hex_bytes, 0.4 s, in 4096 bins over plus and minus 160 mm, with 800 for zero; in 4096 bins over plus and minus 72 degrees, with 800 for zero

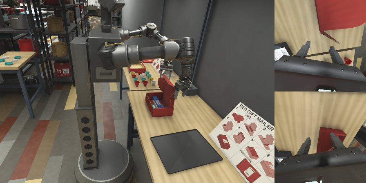R 343 582 1027, -4 100 7, -85 0 -53, 66. L 283 582 1346, -2 100 -9, -98 0 21, 66. Base. Camera 787, 3 48 88, 100 -6 0

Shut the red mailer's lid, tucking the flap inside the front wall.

6958778307FF8007F26639748808388018007F266D800800800
